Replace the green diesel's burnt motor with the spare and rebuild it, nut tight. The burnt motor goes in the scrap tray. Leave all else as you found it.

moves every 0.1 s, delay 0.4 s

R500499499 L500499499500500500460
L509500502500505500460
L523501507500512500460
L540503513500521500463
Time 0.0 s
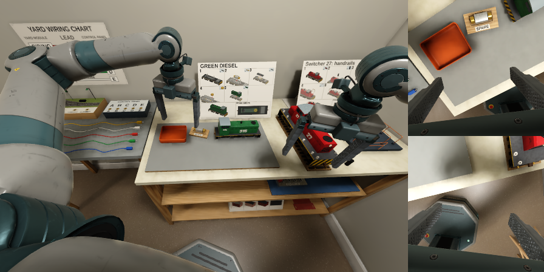C547 R583597313500600500594500466128e652540264 L479598358500600500594500466128e396542345

L555504518500528500500
L564505521501533500500
L568506522501535500500
L568506522501536499500
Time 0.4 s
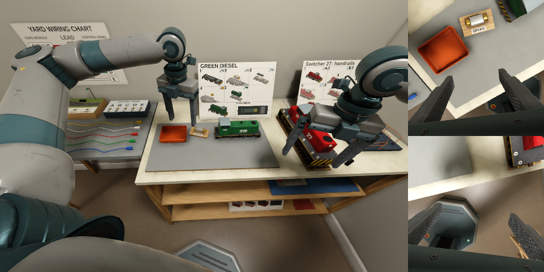C547 R583597313500600500594500466128e652540265 L483598359500600500592500460072e398542347

L569506522501536499500e569503515
L569506522501537499500e569501511
L569506523501537499500
L567506523501536499500
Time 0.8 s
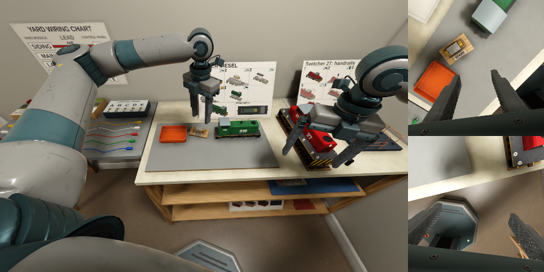C547 R583597313500600500594500466128e652540264 L502600366499600499572500430058e416543354

L564507522501534499500
L553510518501529499500
L538514513502521499500
L522514507502513500500
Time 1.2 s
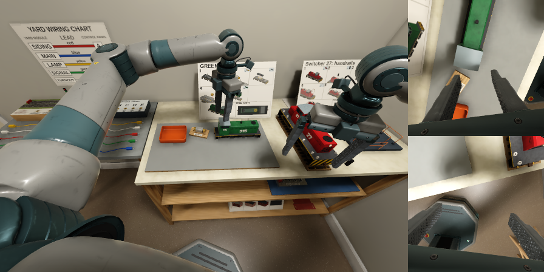C547 R583597313500600500594500466128e652540264 L524602373500600499539499408058e438544358

L509510503
hold
L500501500
hold
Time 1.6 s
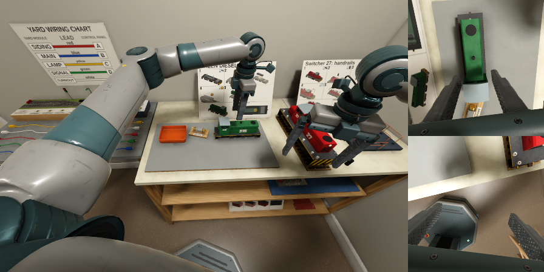C547 R583597313500600500594500466128e651540264 L540606379500600499509499400058e457546358

hold
hold
hold
hold
L497498499
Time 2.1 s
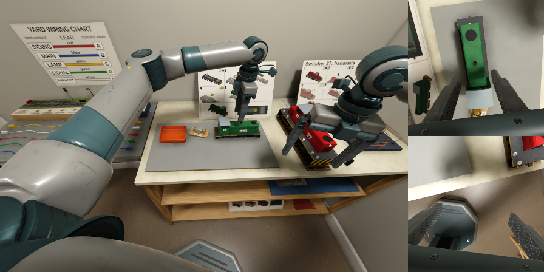C547 R583597313500600500594500466128e651540264 L542608380499600500506500400058e460547358

hold
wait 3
L499512499500501499500
L498527499
L498541499
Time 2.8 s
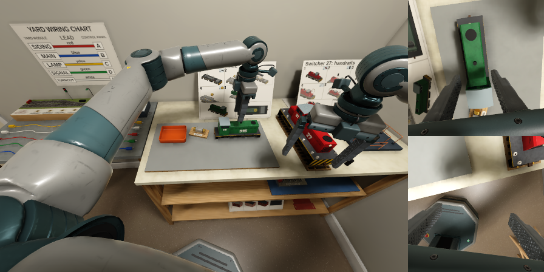C547 R583597313500600500594500466128e652540264 L542608380500600500506500400058e460547358

L498547499e502526501
L499543499e503522500
L499535499
L499521499
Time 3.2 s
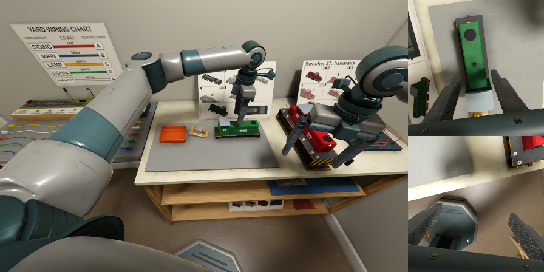C547 R583597313500600500594500466128e651540264 L542613380500600500505500400058e459549358

hold
L499504499500500500500
hold
hold
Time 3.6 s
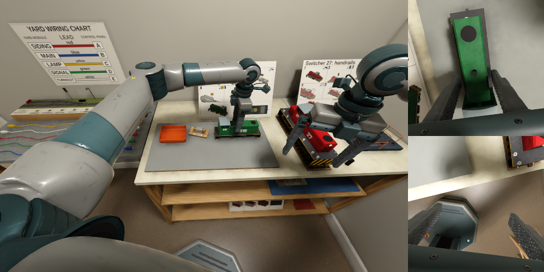C547 R583596313500600500594500466128e651540264 L542626380500600500505500400058e459556358

hold
L499499499500500500460
L499499499500500500460
L499499499500500500460
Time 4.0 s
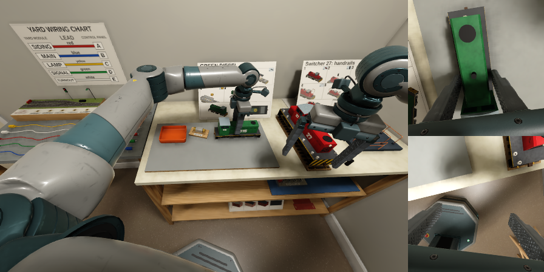C547 R583597313500600500594500466128e652540264 L542628379500600500505500400058e459558358

L499499499500500500490
L499496499500500500490
L499485500500500500490
L499470498
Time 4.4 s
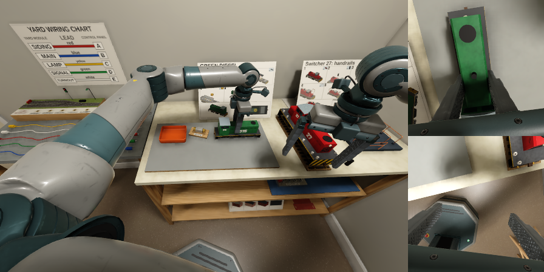C547 R583597313500600500594500466128e652540264 L542628379500600500505500400041e459558358

L499458490
L500454478
L501466460
L502484445e498492500
L502511444e500507501
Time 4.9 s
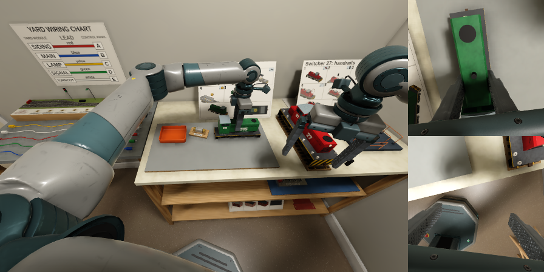C547 R583597313500600500594500466128e651540264 L542623379500600500505500400041e459556358

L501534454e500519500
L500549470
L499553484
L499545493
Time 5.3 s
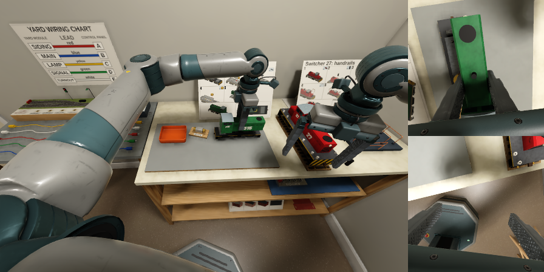C547 R583597313500600500594500466128e652540264 L542614367500600501505501400041e458550358

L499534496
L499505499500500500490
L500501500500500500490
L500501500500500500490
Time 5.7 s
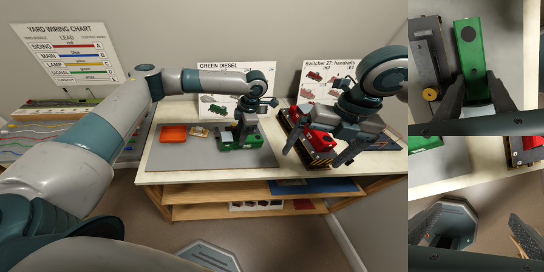C547 R583597313500600500594500466128e651540264 L543627358500600500505500400036e458557358

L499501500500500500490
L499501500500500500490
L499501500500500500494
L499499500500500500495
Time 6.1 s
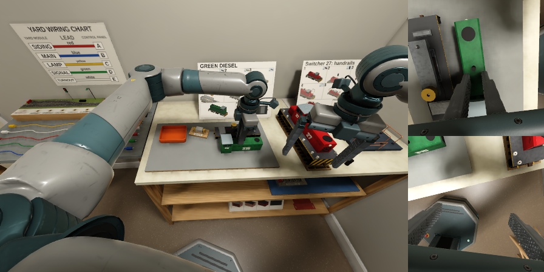C547 R583597313500600500594500466128e652540265 L543626358500600500505500400020e458558359

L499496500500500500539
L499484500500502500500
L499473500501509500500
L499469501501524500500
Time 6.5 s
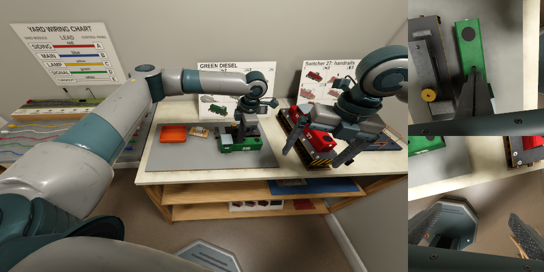C547 R583597313500600500594500466128e652540264 L543626358500600500505500400000e458558358

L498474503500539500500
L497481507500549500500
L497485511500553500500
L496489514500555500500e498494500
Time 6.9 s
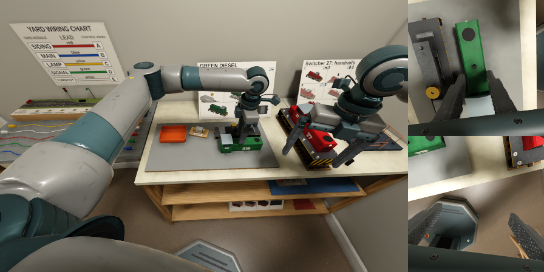C547 R583597313500600500594500466128e651540264 L543622358500600500500500400040e458556358

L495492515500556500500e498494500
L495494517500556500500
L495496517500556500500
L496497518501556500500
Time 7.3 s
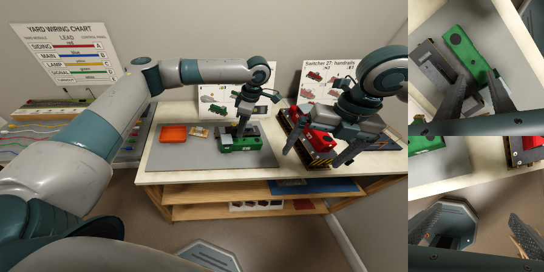C547 R583596313500600500594500466128e651540264 L542616361500600500450500413040e457552358

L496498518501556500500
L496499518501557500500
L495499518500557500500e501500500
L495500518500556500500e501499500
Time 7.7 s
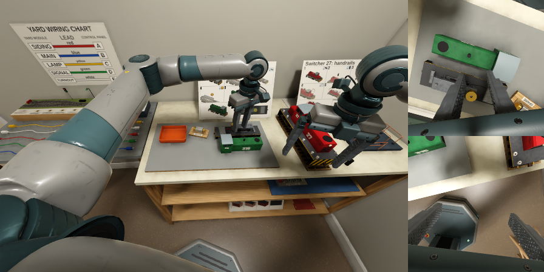C547 R583597313500600500594500466128e652540264 L541614366500600500409500458040e457551358

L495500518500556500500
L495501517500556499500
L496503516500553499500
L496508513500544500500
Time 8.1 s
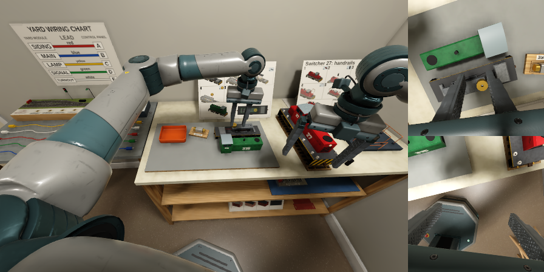C547 R583597313500600500594500466128e652540264 L540614372500600500402500519040e456551358

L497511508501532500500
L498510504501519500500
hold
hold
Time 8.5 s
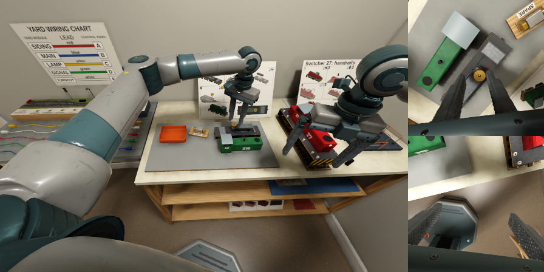C547 R583596313500600500594500466128e651540264 L539615378500600500430500571040e456551358

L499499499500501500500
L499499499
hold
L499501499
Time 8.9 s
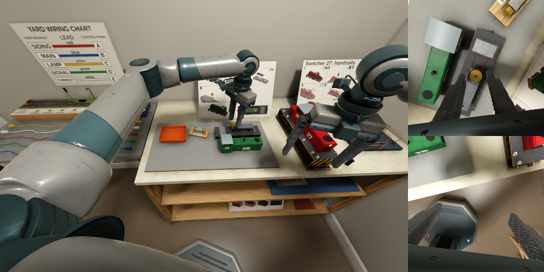C547 R583596313500600500594500466128e651540264 L539618379500600500447500585040e456553358

L500506499
L500511499
L500513500
L500512500
hold
L499504499
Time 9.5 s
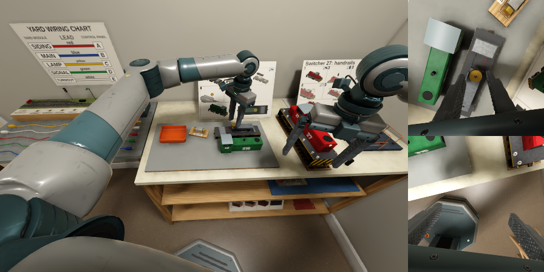C547 R583596313500600500594500466128e651540264 L539618379500600500447500585040e456554358

hold
hold
hold
L499499499500501500460
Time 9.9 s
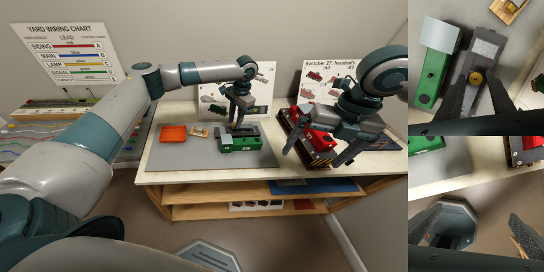C547 R583596313500600500594500466128e651540264 L539622379500600500447500585040e456556358

Le503497500
hold
hold
L499499499500499500500
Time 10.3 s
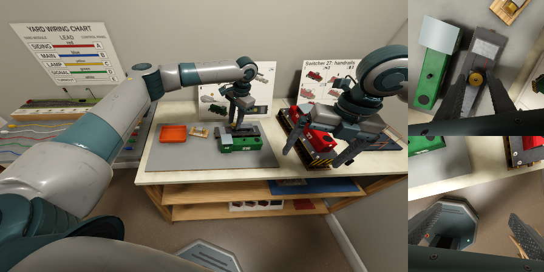C547 R583596313500600500594500466128e651540264 L539623379500600500447500585040e456557358

L499499500500483500500
L499500500500461500500
L499500500500441500500
L499500499500430500500e503502500
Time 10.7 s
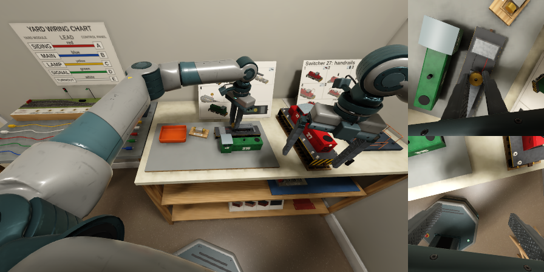C547 R583596313500600500594500466128e652540264 L539623379500600500448500585025e456556358

L499500499500426499500
L499499499500424499500
L499499499500424500500
L499499499500424500500e502502499
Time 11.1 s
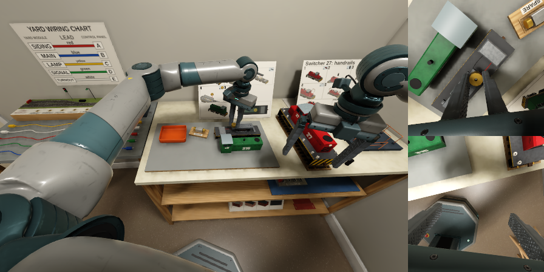C547 R583596313500600500594500466128e652540264 L539623380500600500418500557025e456556359

L500499499500424500500
L500499499500424500500
L500499499500424500500e502502500
L500499500500424500500
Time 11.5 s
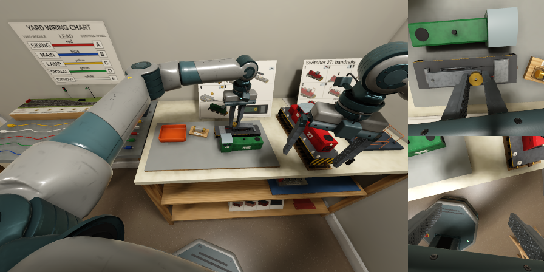C547 R583595313500600500594500466128e651539264 L539622379500600500403500477025e456556358

L500499500500424500500
L500499500500424500500
L500499500500424500500e501502499
L500499500500424500500
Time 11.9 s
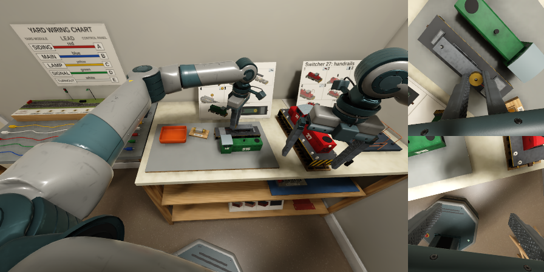C547 R583597313500600500594500466128e652540264 L539623379500600500451500413025e456558358

L500499500500424500500
L500499500500423500500
L500499500501423500500e503502500
L500499500501424500500
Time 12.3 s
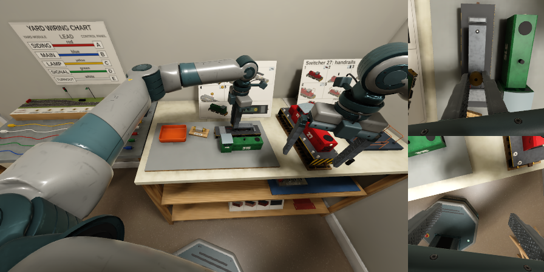C547 R583596313500600500594500466128e652540264 L539623379500600500532500405025e456558358

L500499500501424500500
L500499500500424500500
L499499500500424500500e501503499
L499499500500424500500
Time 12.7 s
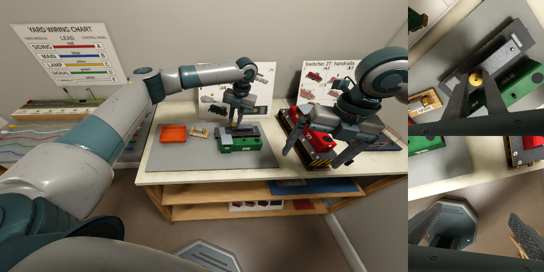C547 R583597313500600500594500466128e652540264 L539623379500600500592500461025e456559358

L499499500500424500500
L499499500500424500500e503502500
L499499500501440500500
L499499500501463500500
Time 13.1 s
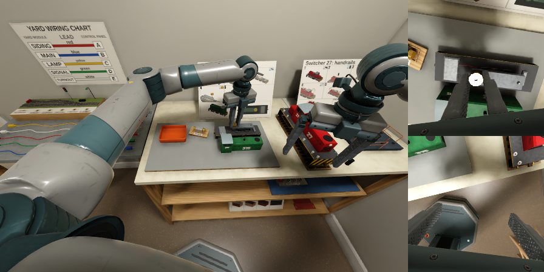C547 R583596313500600500594500466128e652540264 L539623379500600500591500542025e456560358

hold
hold
hold
hold
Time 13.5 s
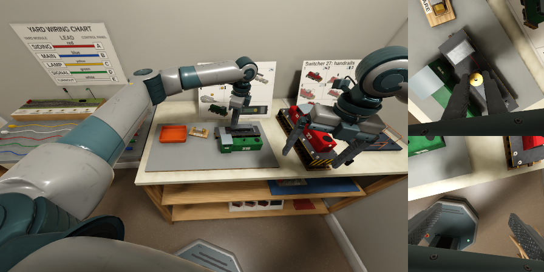C547 R583597313500600500594500466128e652540264 L539623379500600500538500593025e456561358

L499499500500500500510
L499499500500500500509
hold
hold
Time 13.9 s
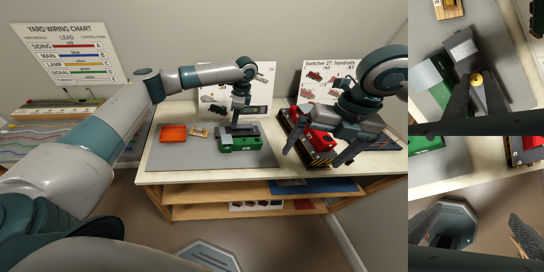C547 R583596313500600500594500466128e652540264 L539623379500600500529500596025e456560358

hold
L499498499501517500500
L499499499501539500500
L499499499500559500500
L499499499500570500500
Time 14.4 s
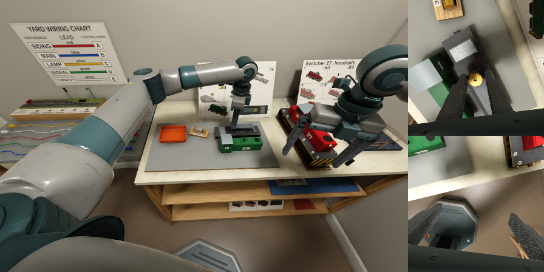C547 R583596313500600500594500466128e651540264 L539623380500600500529500596034e456560358

L499499499500574500500e501497500
L499499499500575500500
L499499499500576500500
L500499499500576500500
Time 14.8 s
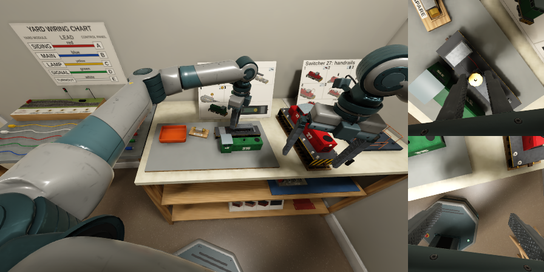C547 R583596313500600500594500466128e651540264 L539623380500600500558500582034e456560358

L499499499500576500500e501495500
L499499499500576500500
L499498500501576500500
L499499499500576500500
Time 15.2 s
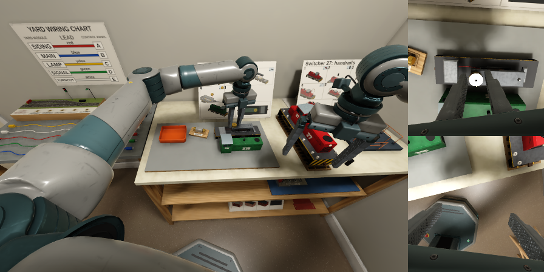C547 R583596313500600500594500466128e652540264 L539623379500600500599500514034e456560358

L499499499500576500500
L499499499500576500500e503498500
L499499499501576500500
L499499499501576500500
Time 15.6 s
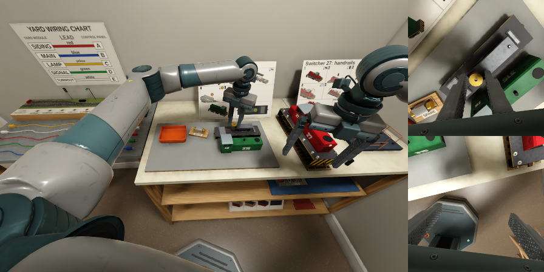C547 R583596313500600500594500466128e651540264 L539623379500600500576500436034e456558358

L499499499501577500500
L499499499500577500500e503497500
L499499499500576500500
L499499500500576500500
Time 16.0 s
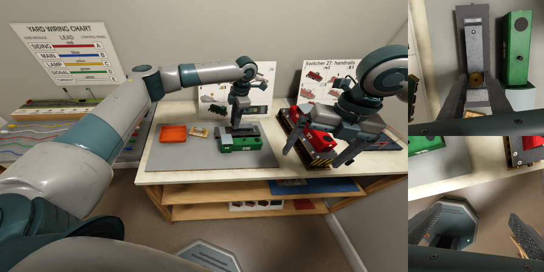C547 R583596313500600500594500466128e651540264 L539623379500600500503500400034e456558358

L499499500501576500500
L499499500501576500500e502497500
L499499499501576500500
L499499499500575500500
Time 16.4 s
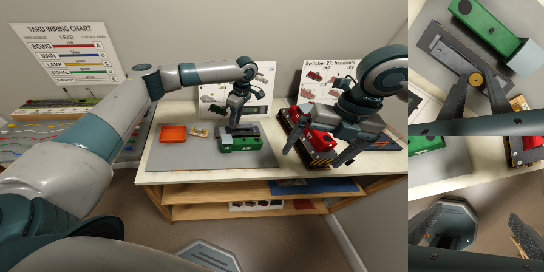C547 R583596313500600500594500466128e652540264 L539623379500600500428500431034e456557358

L499499499500560500500
L499499499500537500500
hold
hold
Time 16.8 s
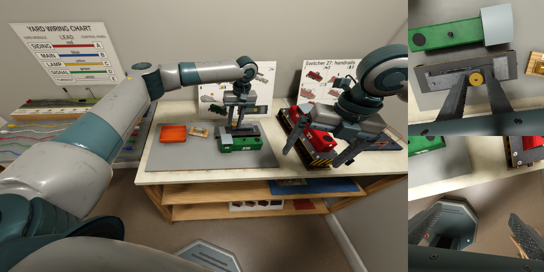C547 R583596313500600500594500466128e651540264 L539622380500600500400500507034e456556358

hold
hold
L499499499500500500466
hold
